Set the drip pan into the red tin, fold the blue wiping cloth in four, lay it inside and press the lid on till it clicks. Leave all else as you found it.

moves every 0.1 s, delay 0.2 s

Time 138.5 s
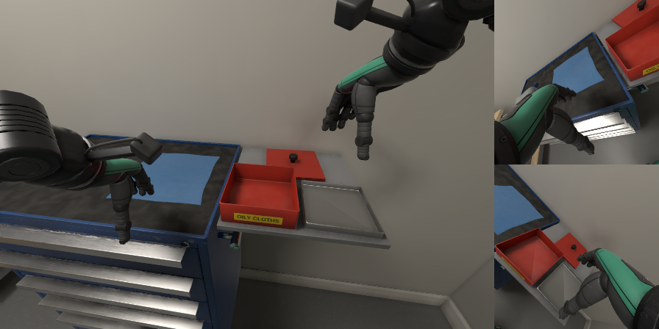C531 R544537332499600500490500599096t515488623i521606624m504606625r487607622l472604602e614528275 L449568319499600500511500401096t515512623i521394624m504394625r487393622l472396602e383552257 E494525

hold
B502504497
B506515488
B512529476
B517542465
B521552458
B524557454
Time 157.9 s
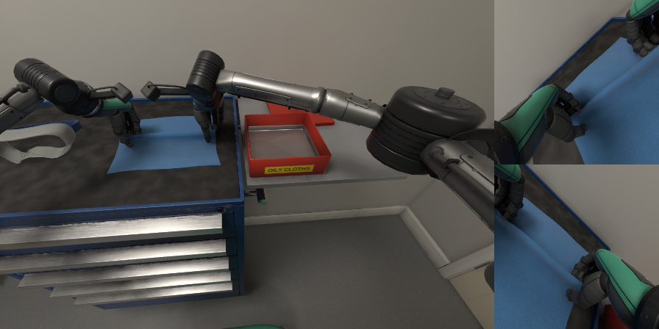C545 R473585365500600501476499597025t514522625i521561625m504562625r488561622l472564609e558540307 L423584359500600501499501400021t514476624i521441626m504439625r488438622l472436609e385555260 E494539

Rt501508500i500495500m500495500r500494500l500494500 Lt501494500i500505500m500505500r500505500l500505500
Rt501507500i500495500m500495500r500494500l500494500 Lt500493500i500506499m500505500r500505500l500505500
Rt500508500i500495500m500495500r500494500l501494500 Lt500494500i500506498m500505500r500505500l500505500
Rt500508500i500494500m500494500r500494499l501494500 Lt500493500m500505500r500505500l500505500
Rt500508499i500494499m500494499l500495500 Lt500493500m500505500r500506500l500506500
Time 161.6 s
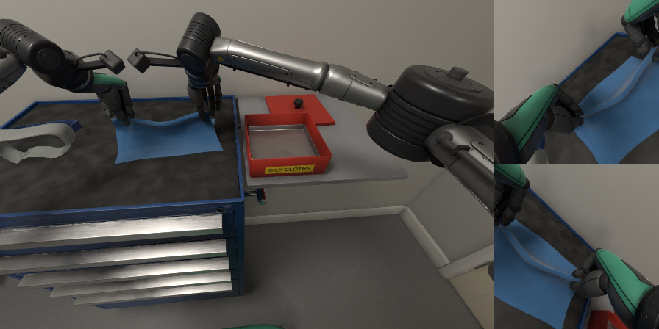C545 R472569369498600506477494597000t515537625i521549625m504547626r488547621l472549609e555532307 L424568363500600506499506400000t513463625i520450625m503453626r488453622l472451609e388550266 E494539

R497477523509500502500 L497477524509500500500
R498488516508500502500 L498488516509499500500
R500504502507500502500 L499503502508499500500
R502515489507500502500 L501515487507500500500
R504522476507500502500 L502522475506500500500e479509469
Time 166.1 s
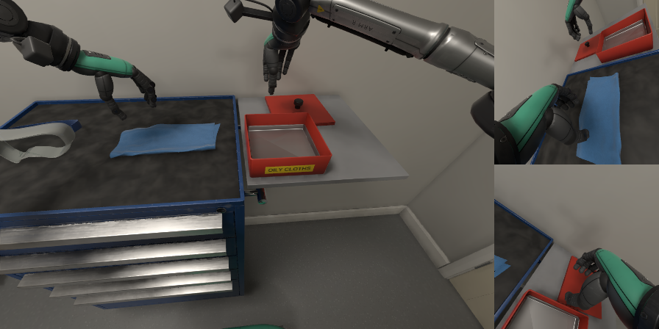C545 R519557381500600505497495600050t515514624i521579625m504579625r488580622l472582609e584526301 L436563358507600507422509438056t515489625i521418626m504418626r488417622l472415609e389549268 E494539

R539512529497502500500 L518517502498526503500
R535517526498502500500 L517517503498526504500
R529519522 L514518502498522503500
R521516516 L510522502499516503500
R513511509 L505523501500508501500
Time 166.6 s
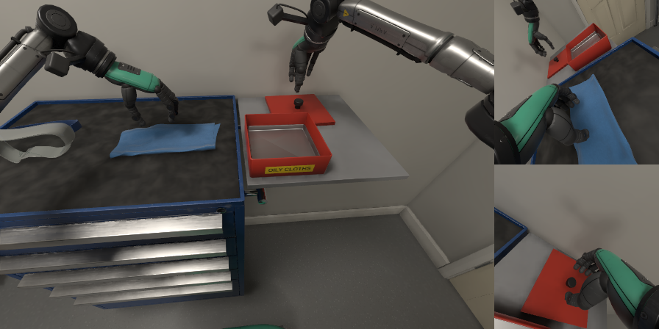C545 R540564397500600500501500600050t515514624i521579625m504579625r488580622l472582609e583529301 L445573359502600501402502482056t515489625i521418626m504418626r488417622l472415609e403549281 E494539

R505504503 L502522500500503501500
R501500500 L500518499
L500514499
R500500500 L500509500
L501505500
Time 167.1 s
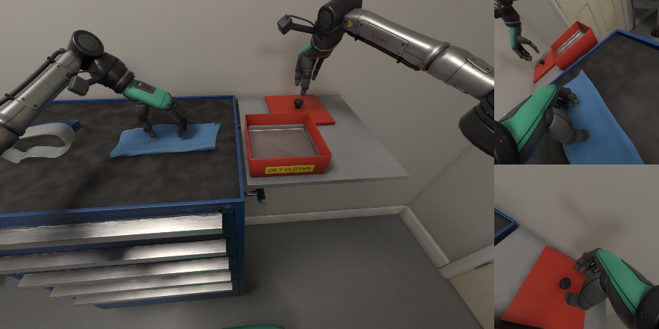C545 R543567399500600500501500600050t515514624i521579625m504579625r488580622l472582609e584530301 L446582360501600500401501489056t515489625i521418626m504418626r488417622l472415609e405552282 E494539

L500503500
L500502499
hold
Lt500499500
Lt501499499
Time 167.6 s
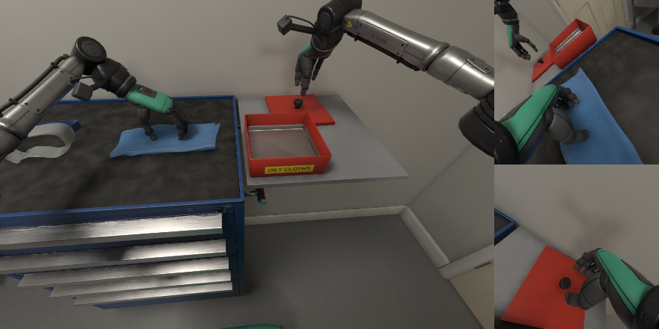C545 R543567399500600500501500600050t515514624i521579625m504579625r488580622l472582609e583530301 L446584360500600500401501489056t515489625i521418626m504418625r488417622l472415609e405553282 E494539

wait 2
L500502500t500499500
L500503500t500496500i500503500m500503500r500503500l500504500
L500504500t500494501i500505500m500505500r500505500l500506500
hold
Li500505500m500505500r500505500l500506500
Li500506500m500505500r500505500l500506500
L500504500t500496500m500505500r500505500l500506500
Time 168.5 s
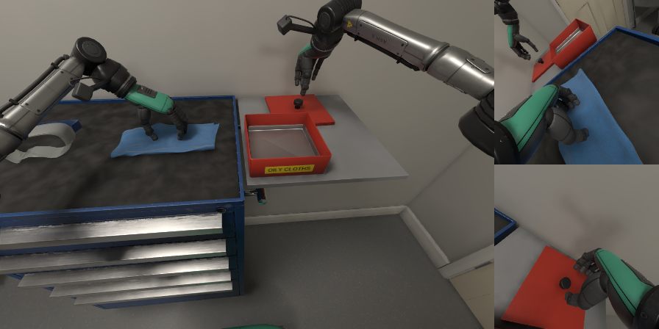C545 R543567399500600500501500600050t515514624i521579625m504579625r488580622l472582609e583530301 L446584360500600501401501489050t515487625i521422626m504422625r488422622l472421609e405553282 E494539

Lt500495500i500506500m500505500r500505500l500506500
Li500506500m500505500r500506500l500505500
Lt500494500i500506500m500505500r500506500l500505500
Lt500494500i500506500m500505500r500506500l500505500
Lt500493500i500506500m500505500r500506500l500505500
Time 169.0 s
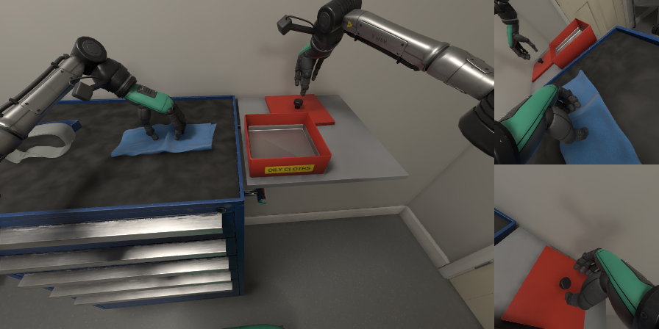C545 R543567399500600500501500600050t515514624i521579625m504579625r488580622l472582609e583530301 L446584360500600501401500489040t515485625i521430626m504430625r488430622l472430609e405553282 E494539

Lt500492500i500506500m500505500r500506500l500505500
Lt501492500i500507500m500505500r500506500l500505500
Lt501492500i500507500m500505500r500506500l500505500
Lt501492499i500507499m500505500r500506500l500505500
Lt500491499i500507499m500505500r500506500l501505500
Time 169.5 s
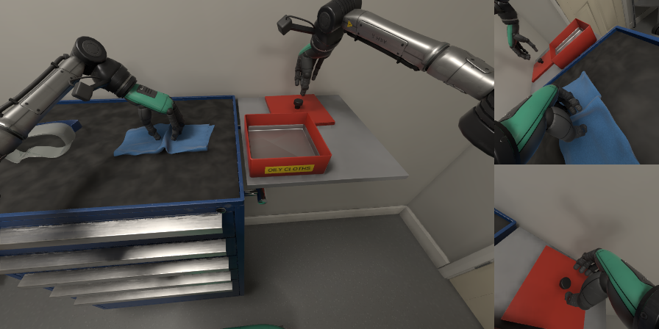C545 R543567399500600500501500600050t515514624i521579625m504579625r488580622l472582609e583530301 L446584360500600501401500489024t514478625i521439626m504438625r488439622l472438609e405553282 E494539

Lt500492500i500506500m500505500r500506500l501505500
Lt500494500i500505500m500505500r500506499l500505500
Lt501494500i500505500m500505500r500506499l500505500
Lt501493500i500506499m500505500r500506500l500505500
Lt501493500m500505500l500505500
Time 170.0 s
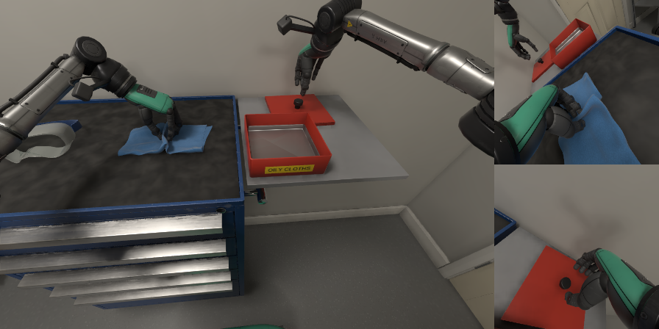C545 R543567399500600500501500600050t515514624i521579625m504579625r488580622l472582609e583530301 L446584360500600501401500489007t514468625i521448626m504445625r488448622l472446609e405553282 E494539

Lt500497500m500505500
Lt501492498i499503499m500502499
Lt501485495i499507497m500503498
Lt502478493i499510496m500504497
Lt503477492i498512495m500506497
hold
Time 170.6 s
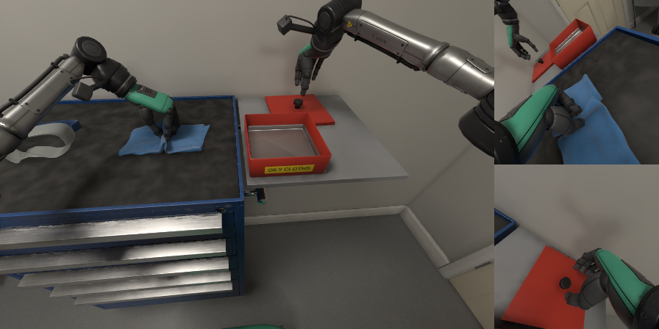C545 R543567399500600500501500600050t515514624i521579625m504579625r488580622l472582609e583530301 L446584360500600501401501489000t514466625i522451625m504449625r488453622l472451609e405553282 E494539

hold
hold
L499502500
L499499500
L500492500e498493501
L501483500
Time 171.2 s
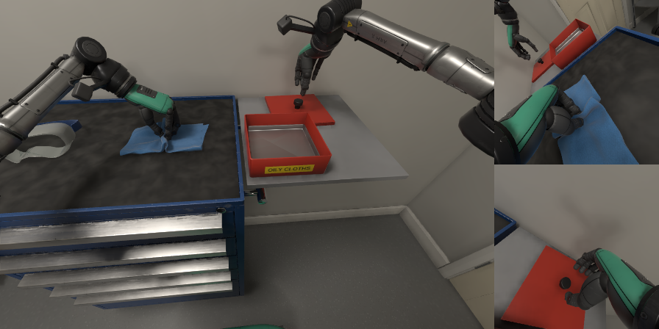C545 R543567399500600500501500600050t515514624i521579625m504579625r488580622l472582609e583530301 L446584360501600500401501489000t512465625i518451625m503450625r488453622l472451609e405553282 E494539

L502471499
L504465498
L505460497
L506459497
L507459497
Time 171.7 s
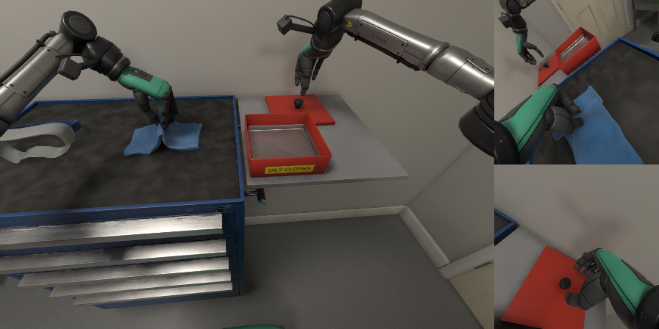C545 R543567399500600500501500600050t515514624i521579625m504579625r488580622l472582609e584530301 L447572359501600500401501489000t512465625i518451625m503450625r488453622l472451609e405549283 E494539

L509462496
L516469493
L524477489500499499500
L532485486500498499500e500498500
L535489484500497499500
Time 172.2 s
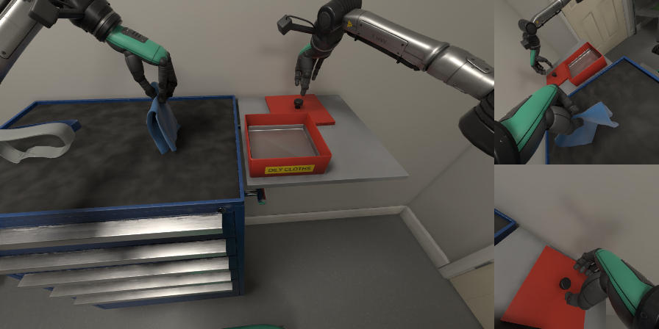C545 R543567399500600500501500600050t515514624i521579625m504579625r488580622l472582609e584530301 L454553356501600500401501488000t512465625i518451625m503450625r488453622l472451609e407541286 E494539

L537490483500497499500
L537491483
L536491484500498499500
L533492485499498499500
L526494489500498499500
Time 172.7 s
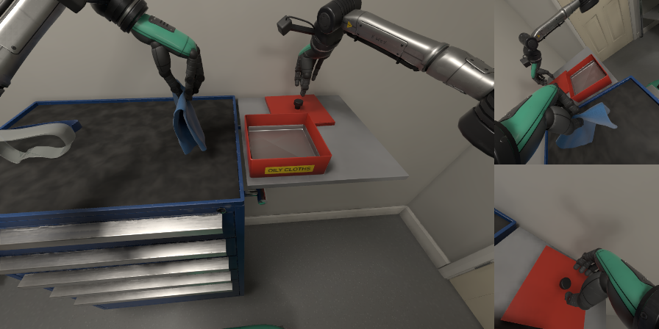C545 R543567399500600500501500600050t515514624i521579625m504579625r488580622l472582609e583530301 L472548349502600501401502484000t512465625i518451625m503450625r488453622l472451609e409541287 E494539

L516496493500499499500
L507498496
hold
hold
L500500500
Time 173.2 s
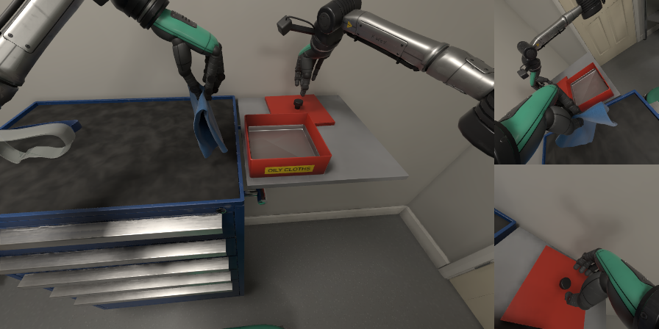C545 R543567399500600500501500600050t515514624i521579625m504579625r488580622l472582609e583530301 L480547345503600501402503482000t512465625i518451625m503450625r488453622l472451609e411542288 E494539

hold
hold
L501500500
L507501500
L515503501
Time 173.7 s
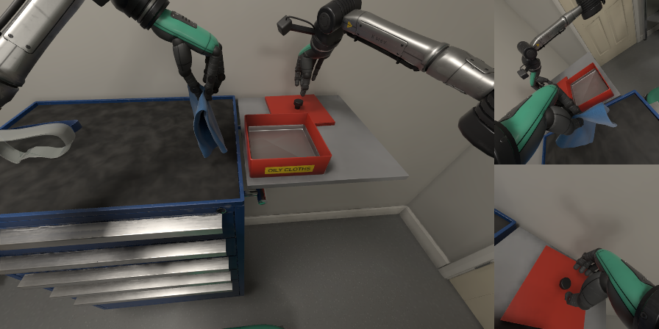C545 R543567399500600500501500600050t515514624i521579625m504579625r488580622l472582609e583530301 L480547345503600500402503482000t512465625i518451625m503450625r488453622l472451609e411542288 E494539

L527506503
L536510505e519499509
L542514504
L542516503
L540518502
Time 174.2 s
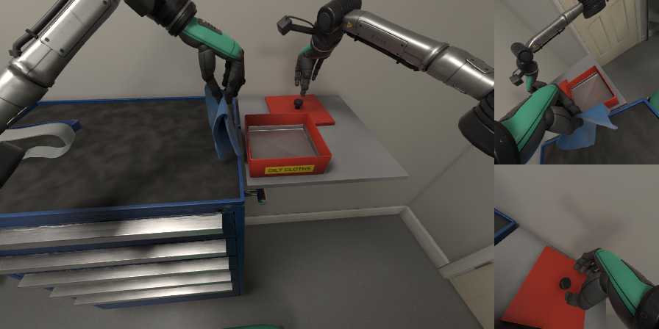C545 R543567399500600500501500600050t515514624i521579625m504579625r488580622l472582609e584530301 L492550347503600500402503483000t512465625i518451625m503450625r488453622l472451609e416541290 E494539

L538519502501500499500
L536520502501500498500
L534520502501500496500
L533520502501500495500
L532519502501500495500
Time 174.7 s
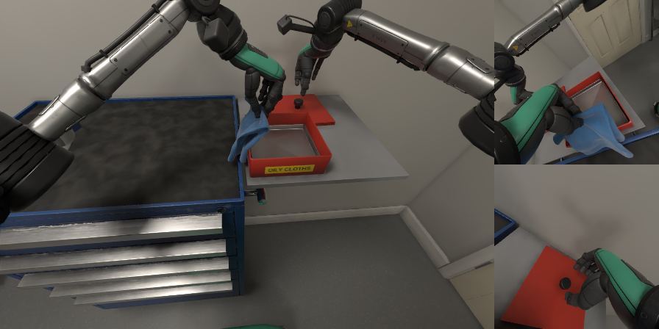C545 R543567399500600500501500600050t515514624i521579625m504579625r488580622l472582609e583530301 L513560348505600501402505483000t512465625i518451625m503450625r488453622l472451609e430545294 E494539

L529519502502500494500
L526520502502500493500e508514498
L521522501502499492500e504516497
L518521501501499491500m501505498
L513520500501500492500t504485495i502506498m501500499r499495500l499496501
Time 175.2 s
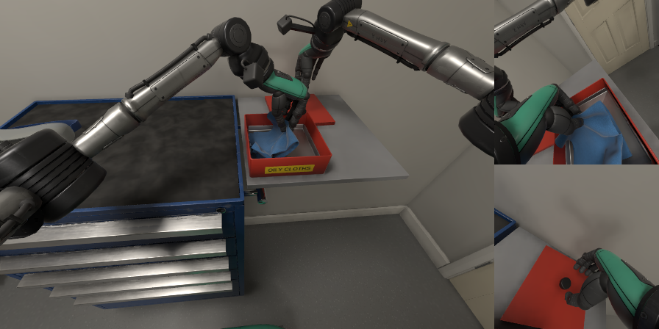C545 R543567399500600500501500600050t515514624i521579625m504579625r488580622l472582609e583530301 L527571349516599503403516483000t512465625i518451625m503450625r488453622l472451609e436552294 E494539

L508518500501500494500t503497498i503494500m501492500r500491500l499487501
L504513500501500496500t503505499i502486500m500490499r499481502l499484501
L501508500501500497500t502508500i501485500m500488500r500487500l501484500
L499503500t501509500i500487499m500491500r500491499l501492499
L498500500t500504500i500495500
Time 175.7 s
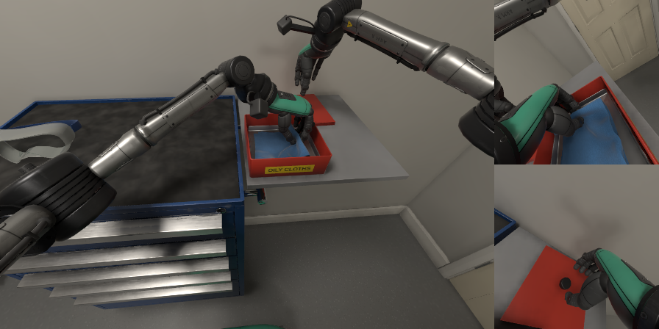C545 R543567399500600500501500600050t515514624i521579625m504579625r488580622l472582609e583530301 L532578349525597504405525483008t515465624i521443625m504442625r487440623l471438610e437558292 E494539

L498497500t500501500
L498495499500500501500i500501500r500499500
L498488499500500503500i500501500
L497480499499500505500
L492471499499500507500
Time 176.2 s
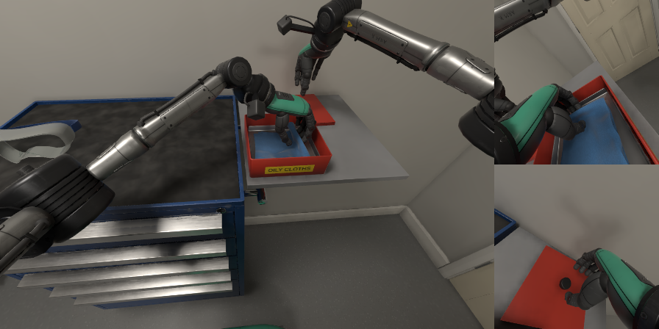C545 R543567399500600500501500600050t515514624i521579625m504579625r488580622l472582609e584530301 L531577349524597504404524483022t515471624i521435625m504435625r487435621l472433609e436558292 E494539

L486466499498500509500
L475464499498500510500
L465464498498500511500
L455469497499500509500e477477500
L449476496499500506500e469484496
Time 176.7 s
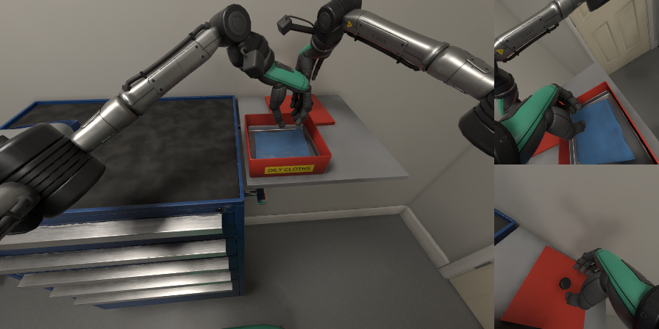C545 R543567399500600500501500600050t515514624i521579625m504579625r488580622l472582609e583530301 L521561349509600502402509482021t515471624i521435625m504435625r487435621l472433609e435546295 E494539

L444485495499500503500
L441489495
L440493496
L440493496
L443493496
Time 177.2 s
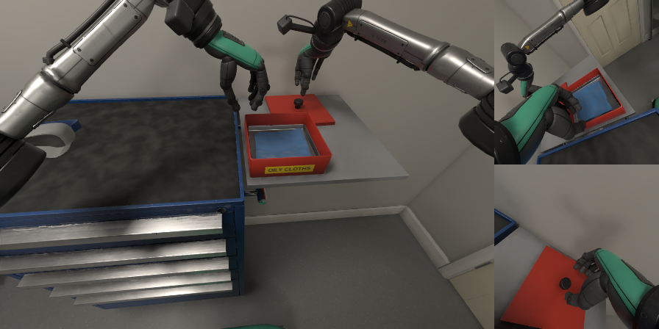C545 R543567399500600500501500600050t515514624i521579625m504579625r488580622l472582609e584530301 L496553347504600501402504482021t515471624i521435625m504435625r487435621l472433609e421543292 E494539

L447494496499500501500
L460496497
L474498498
L488498499
hold
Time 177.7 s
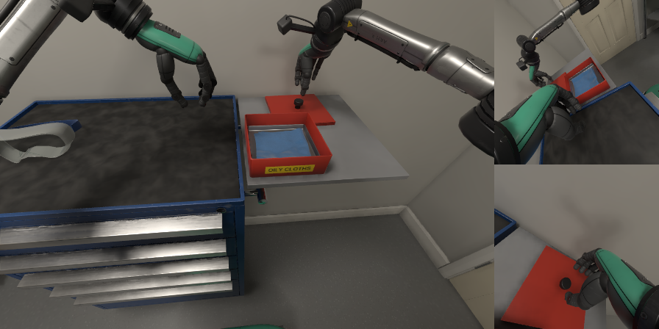C545 R543567399500600500501500600050t515514624i521579625m504579625r488580622l472582609e584530301 L471550345504600501402504482021t515471624i521435625m504435625r487435621l472433609e405544284 E494539

hold
hold
hold
R500503500
R500508500
R501516500
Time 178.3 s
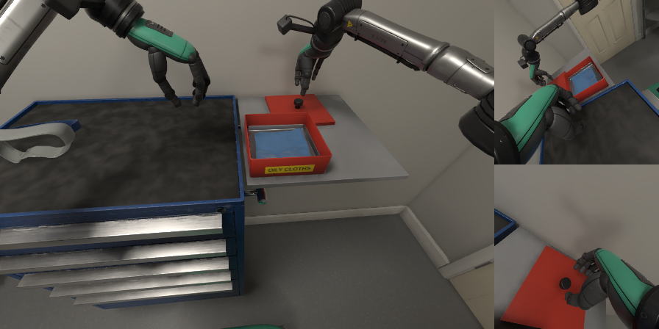C545 R543567399500600500501500600050t515514624i521579625m504579625r488580622l472582609e584530301 L470550345503600500402503482021t515471624i521435625m504435625r487435621l472433609e405544284 E494539

R502522501
R502523501
R501519501
R500512500
R500506500
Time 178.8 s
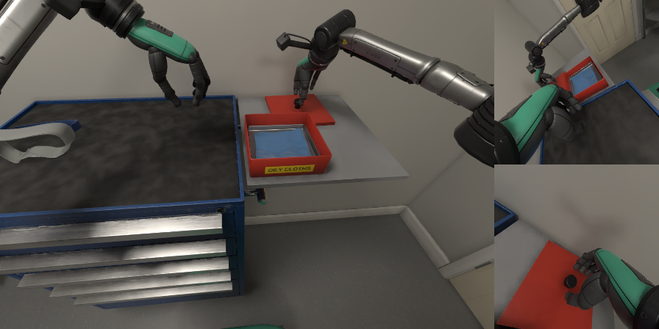C545 R544577400500600500501500600050t515514624i521579625m504579625r488580622l472582609e584534301 L470550345503600500402503482021t515471624i521435625m504435625r487435621l472433609e405544284 E494539

hold
hold
Rt500503500i500497500m500498500r500497500l500496500
Rt500505500i500495500m500495500r500495500l500494500
Rt500505500r500495500
Rt500504500i500495500m500495500r500494500l500494500
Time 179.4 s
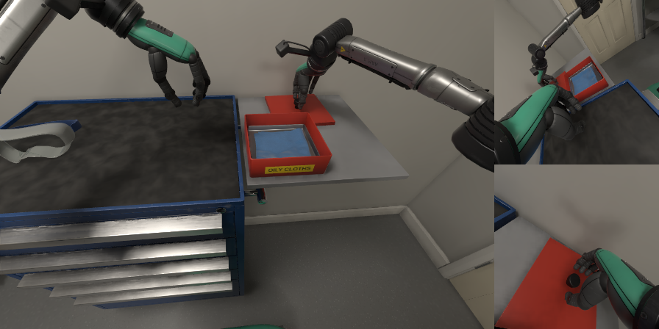C545 R544578400500600500501500600048t515515624i521578625m504579625r488579622l472580609e584535301 L470550345503600500402503482021t515471624i521435625m504435625r487435621l472433609e405544284 E494539

Rt500504500i500495500m500496500r500494500l500494500
Ri500495500m500496500r500494500l500495500
Rt500504500i500495500m500496500r500494500l500495500
Rt500504500i500495500m500496500r500494500l500495500
Rt500504500i500495500m500496500r500494500l500495500
